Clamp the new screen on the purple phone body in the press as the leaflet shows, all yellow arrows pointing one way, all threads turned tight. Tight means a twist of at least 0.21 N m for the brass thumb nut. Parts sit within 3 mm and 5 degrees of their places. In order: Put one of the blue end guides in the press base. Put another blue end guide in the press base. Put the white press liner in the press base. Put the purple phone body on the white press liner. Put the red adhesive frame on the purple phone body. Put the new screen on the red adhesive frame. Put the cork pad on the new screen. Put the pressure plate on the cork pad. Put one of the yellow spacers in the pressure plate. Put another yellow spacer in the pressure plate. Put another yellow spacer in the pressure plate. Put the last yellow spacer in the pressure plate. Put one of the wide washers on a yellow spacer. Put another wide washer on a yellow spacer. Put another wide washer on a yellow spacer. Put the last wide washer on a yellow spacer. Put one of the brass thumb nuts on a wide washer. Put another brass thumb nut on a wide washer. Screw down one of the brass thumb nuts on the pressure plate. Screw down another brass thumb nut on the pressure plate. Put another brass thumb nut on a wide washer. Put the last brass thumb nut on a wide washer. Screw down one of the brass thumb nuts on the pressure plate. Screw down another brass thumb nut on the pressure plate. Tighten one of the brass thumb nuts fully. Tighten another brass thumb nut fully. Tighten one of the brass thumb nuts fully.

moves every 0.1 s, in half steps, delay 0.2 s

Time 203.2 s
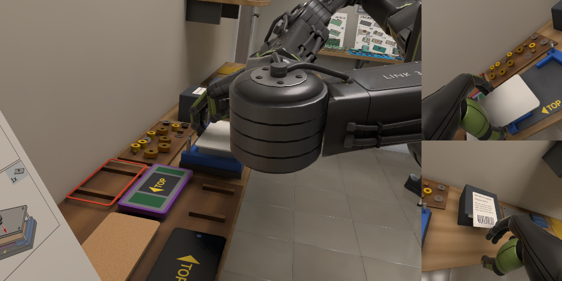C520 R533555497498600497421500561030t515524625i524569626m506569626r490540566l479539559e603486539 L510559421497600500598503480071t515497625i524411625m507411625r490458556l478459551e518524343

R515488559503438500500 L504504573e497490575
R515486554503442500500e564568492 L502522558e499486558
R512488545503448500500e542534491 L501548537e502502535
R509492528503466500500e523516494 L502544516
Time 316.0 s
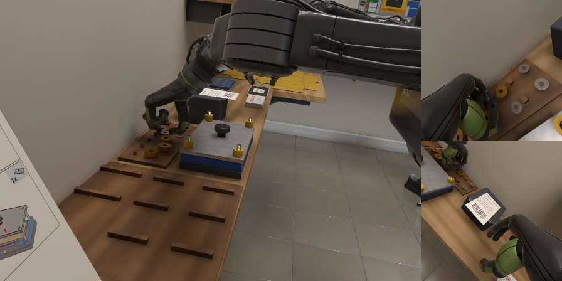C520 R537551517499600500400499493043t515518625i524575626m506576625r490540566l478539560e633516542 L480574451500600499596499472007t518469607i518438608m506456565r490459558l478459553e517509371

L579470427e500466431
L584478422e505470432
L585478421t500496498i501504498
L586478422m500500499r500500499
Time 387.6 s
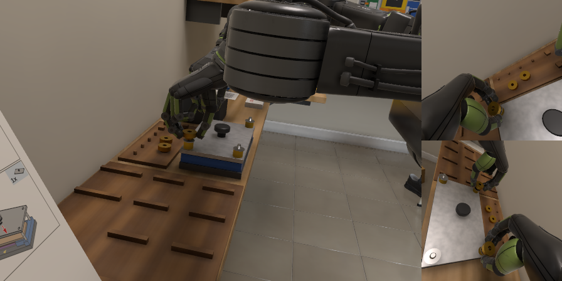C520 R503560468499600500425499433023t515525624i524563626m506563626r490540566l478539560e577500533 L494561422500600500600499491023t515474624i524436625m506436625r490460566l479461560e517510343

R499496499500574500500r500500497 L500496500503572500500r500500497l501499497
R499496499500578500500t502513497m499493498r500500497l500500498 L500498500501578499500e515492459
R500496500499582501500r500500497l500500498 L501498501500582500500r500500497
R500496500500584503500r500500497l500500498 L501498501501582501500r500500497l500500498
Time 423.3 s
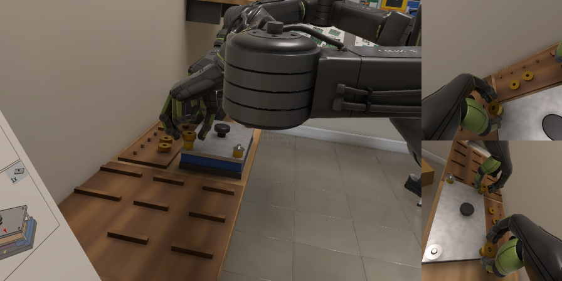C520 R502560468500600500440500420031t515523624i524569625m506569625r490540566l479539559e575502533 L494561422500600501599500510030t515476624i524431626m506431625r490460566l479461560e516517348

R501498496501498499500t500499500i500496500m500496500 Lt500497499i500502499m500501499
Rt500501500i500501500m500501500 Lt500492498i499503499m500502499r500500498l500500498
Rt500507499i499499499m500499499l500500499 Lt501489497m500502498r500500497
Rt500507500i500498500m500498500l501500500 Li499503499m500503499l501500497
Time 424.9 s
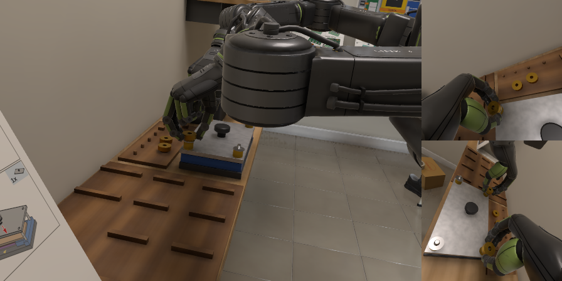C520 R503560468500600499444499417020t514526624i524561625m506561625r490540559l479540553e575504533 L494562422500600500599499515020t516472624i524438625m506437624r490459557l478459552e516517349

R501500499501568499500r499501499l500501498 L500498497501570501500t500487496
R501500499500570500500e491496494 L501498499501570501500
R501500499500572500500 L501498499500570500500
R501498499500578500500m500494498r500501499 L501498499500578500500e516496449
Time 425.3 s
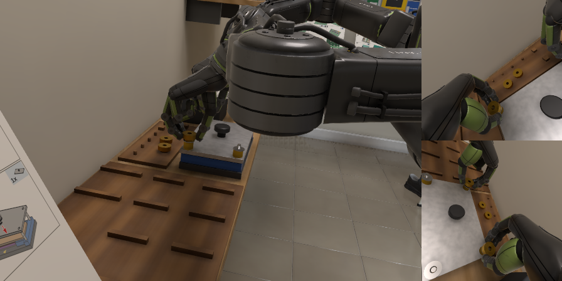C520 R503560468499600500414500448020t514527624i524562625m506562625r490541557l478542552e577497533 L494562422501600500596499472019t516472624i524438625m506437624r490457556l478458551e518516339

R501498499500586500500 L501498499503586500500e515494459
R501498499501588501500 L501498499503588500500
R501498499501588501500 L501498499503588500500t499487497
R501498499500586500500 L500498500501586499500
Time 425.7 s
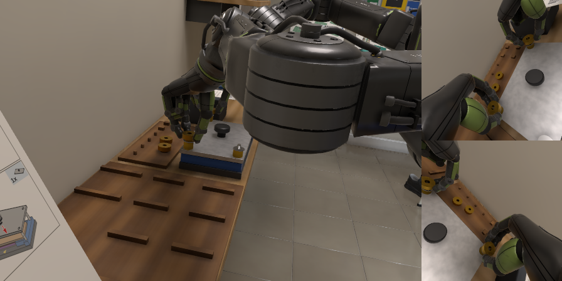C520 R503560468499600500400499504020t514527624i524562625m506562625r490542556l478542550e571497529 L494562422501600499565499424019t516471624i524438625m506437624r490457556l478458551e521515329

R501498499501586499500e438494437 L501498501500586500500
R501498499501588499500 L501498501501588501500e488540544
R503498497501592499500 L503498500501592499500
R503500497500594497500e454480427 L503498500501594499500
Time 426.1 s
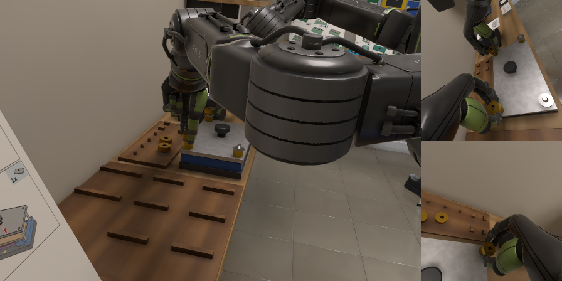C520 R502560469499600501422499563020t514527624i524562625m506562625r490542556l478542550e558496518 L494562422500600498507498400019t516472624i524438625m506437624r490457556l478458551e520518330

R504498499500580497500t502507498i499496499m500496498e468458433 L503498503501582499500t499493498i499503499m500503499
R504498499501548499500t501501500i500499500m500499500e482468455 L504498501501550499500t500499500i500501500m500501500
R503498497500520500500t500498500i500502500m500502500 L504498501500520500500t500502500i500498500m500498500
R503498497499500499500t500496500i500504500m500504500e500486492 L504498501500500500500t500504500i500496500m500496500
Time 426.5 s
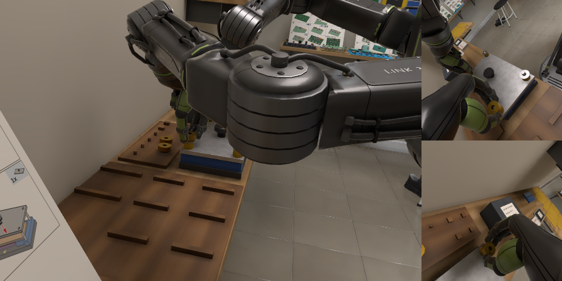C520 R502560469499600501476499597020t513527624i524562625m506562625r490542556l478542550e549492504 L494562422500600499445500416019t516471624i524437625m506436625r490457556l478458551e517522343

R503498497499474499500t501496500i500505500m500504500e510480504 L501498501499474499500t499504500i500496500m500495500
R503498497500440500500 L501498501499440499500m500497500
R503498500500414500500t501500500i500503500m500504500r500499502l500499501 L501498499499414501500i500497500r500501501l500501501
R503496500500406500500i500502500r500500503l500498504 L503498500501406501500m500499500r500501502l500500503
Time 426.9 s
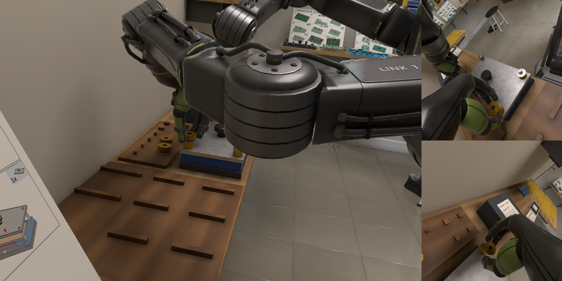C520 R502560468500600501476499597028t513523624i524565625m506566625r490542556l478542550e549488502 L494562422501600499445500417027t516475624i524434625m506433625r490457556l478458551e517522343

R501498501500406500500i500502500r500499503l500499503 L503496500501406501500i500498500r500502506l500501503
R500498500499410501500i500502500m500501500r500499506l501498505 L503496500501410499500m501498500r500501504l501502506
R500498500497412500500t501500500l500500503 L501498501501412499500t499500500i500499500r500501507e505496486
R500498500499412499500r500499504l500500503 L500500500500412500500r500501505l500500503
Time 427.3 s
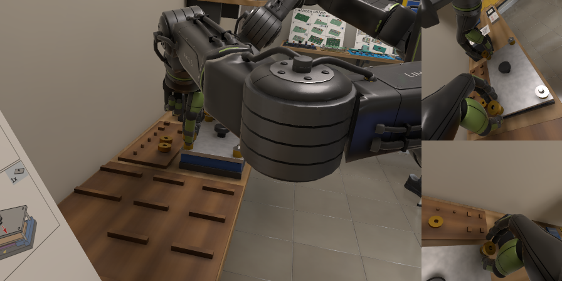C520 R503561468500600501421499562032t514523624i524569625m506570625r490542559l478541553e559487515 L494562422500600499508499400031t516477624i524431625m506431625r490458558l478459553e521521330

R501498501500412500500r500500502l500500502e556512549 L500498500500410500500r500501503l500500502
R503498500499414501500r500500502 L500496500500412500500r500500502
R501498499497424500500r500500502 L501496499500422500500
R500498500497432500500l501500501 L501498499500430500500
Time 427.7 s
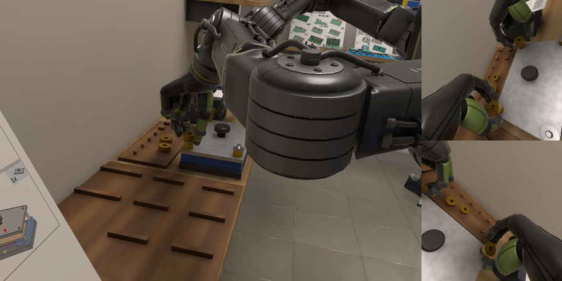C520 R503561468500600501400500500032t515523624i524570625m506570625r490540564l478540557e571490527 L494562422501600500567499426032t515477624i524430625m506429625r490460565l478460558e521520329

R500498500497436500500e510510510 L500500497500434500500
R500498500499438501500l500500501 L501500499497436500500
R500498497499436501500e496552510 L501498499497438500500
R503498497500436500500t500502500i500497500m500496500l500499501e492572509 L501500499499438499500t500496500i500503500m500503500
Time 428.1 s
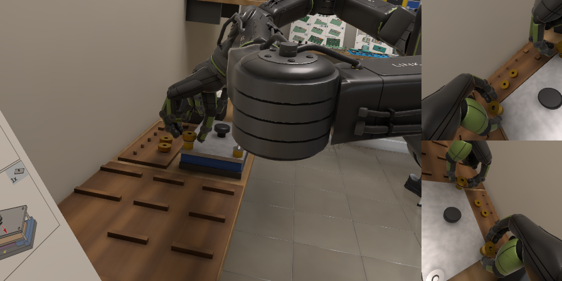C520 R503561468500600500414500449032t515523624i524570625m506570625r490540566l479540558e576493531 L494562422500600501596500472032t515477624i524430625m507429625r490459566l478461559e518520338

R503498500500452500500t500509500i500496500m500495500 L501498499500452500500t500495500i500504500m500509500
R501496499500474500500i500496500m500495500 L503498497500474500500t500495500i500504500m500504500e496488524
R501496496500488500500t500498500i500496500m500495500 L503498497499490499500t500499500i500504500m500504500
Rt500497500i500496500m500496500 Li500504500m500499500
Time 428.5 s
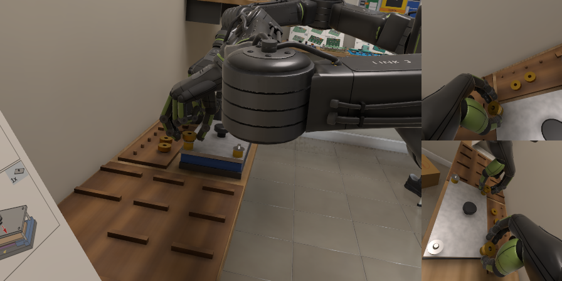C520 R503561468500600500443500418028t515525624i524568625m506567625r490540566l478539560e575503533 L494562422500600501599500514027t515475625i524432625m507433625r490459566l478461559e516521349

Ri500496500 L500498497500500500500i500504500
Rt500507499i499500500m500499499 Lt501494499i499500500m500502500r500500499
Rt501511498i499499499m500498498r500500497l501500498 Lt501489497i499502499m500504499r500500497l501500498
Rt500509499i500500499m500499499 Lt500492498i499500499m500503499
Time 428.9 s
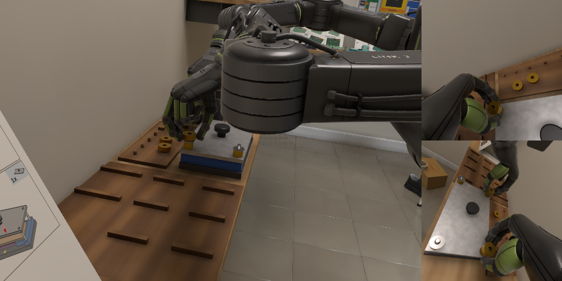C520 R503561468500600499448499415024t515523624i524563625m506562625r490540566l479539560e574504532 L494562422500600500598499519023t515474625i524437625m507435625r490459566l478461559e516519351

R501496499501506501500t500508499m500497499r500500497l501500497 L500498497500504500500t500492498i500502499m500503499r500500497l501499497
R501496496500514500500t501509499i500498500m500495499r500500497l501500497 L500498497500510500500t500491498i500503499m499504498r499500497
R501498496500532500500t501510497i499497499m500494498r500500497 L500496497500530500500t501489498m499505499l500500498
R500498497500554500500t501511497i499497499r500500497l500500498e511468503 L501496499500554500500t500488497i499504499r500500497l500500498
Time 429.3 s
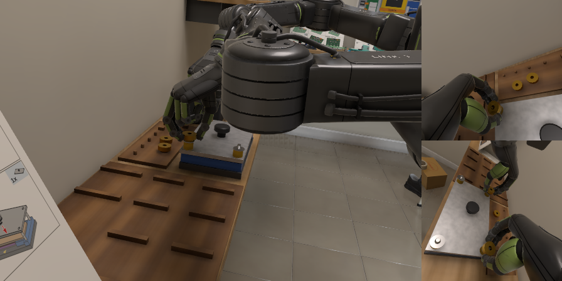C520 R503561468500600500446500416022t515527624i524564625m506563625r490540563l479539557e574504532 L494562422500600500598499518021t515472624i523436625m507436625r491459563l479461557e516519350

R500498497501566501500t502512497i499497499r500500497l500500498 L500498497501566501500t500487496i499505499m500505498l500500498
R501498499501568501500l500500498e501478496 L500498497501570501500t499486496m500506498r500499497l500499498
R501498499500570500500t502513497r500501498l500501498e493502496 L501498499501570501500r500499497l500499498
R500498500500572500500t503514496i500496499m499493497r500501498 L501498499501572499500l500499498
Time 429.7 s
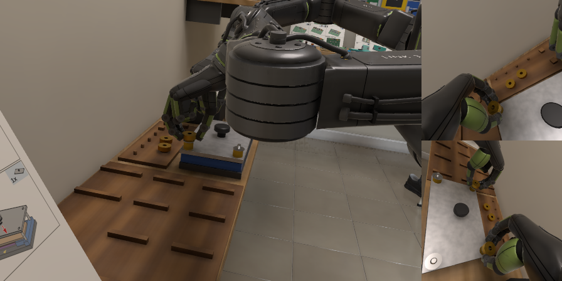C520 R503561468499600500420500439021t514527624i523563624m507562625r490540560l479539554e576498533 L494562422501600500599499484020t516472624i523437625m506437625r490460560l479460554e517519342

R499498499500578500500m499492497l500501499 L501498499501578499500r500499498l500499498
R499498499500586500500r499501499l500501499 L501498499503586500500e514486460
R500496500501590501500 L501498499503590500500
R500496500503588500500e437484444 L500498500501588501500
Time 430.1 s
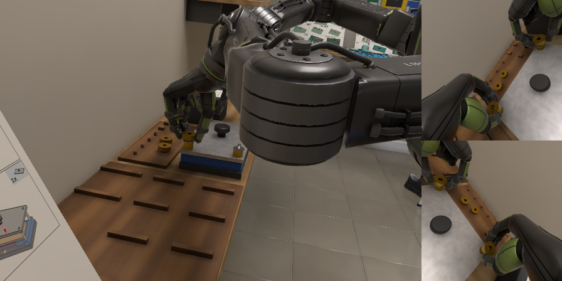C520 R503561468500600500401499489020t515527624i524562624m506563625r491541557l479540552e573498531 L494562422501600499576499435019t516471624i524437625m506437625r490458557l478459552e520519331

R500496500501586499500r500501499l500501499 L500498500500584500500
R501496499501588499500 L501498501501586499500t497486496m500506497r499499499
R503498500501590499500 L501498501501590499500
R503498500501592499500e448500436 L503498500503592500500
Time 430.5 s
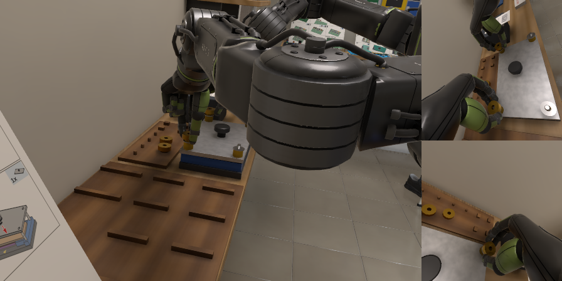C520 R502561468499600500414499551020t514527624i524562624m506562625r490541557l478541551e561496521 L494562422500600499521499402019t517471624i524437625m506437625r490458556l478458551e521518328

R504498499501594499500e455472426 L503498500501596499500
R504496499501578499500t502507499i500498500m500496499e468460433 L504498501500580500500t498493498i500503499m500503499
R504496499501546499500t500499500i500499500m500499500e484470456 L503496503500546500500t501500500i500501500m500501500
Rt500497500i500502500m500502500 Lt500502500i500498500m500498500
